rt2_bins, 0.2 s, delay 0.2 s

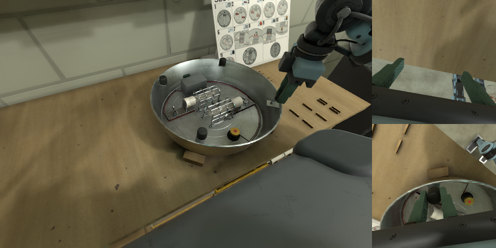R 374 -423 124, 1 -1 -100, -73 68 -1, 24. L 342 412 149, 0 -1 -100, 0 -100 1, 110. Base. Head -26 52. Camera 192 -33 414, 56 -27 -78, -43 -90 0

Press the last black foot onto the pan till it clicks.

0 133 134 126 130 127 128 255 128 128 128 128 128 128 0 128 128 128 128 128
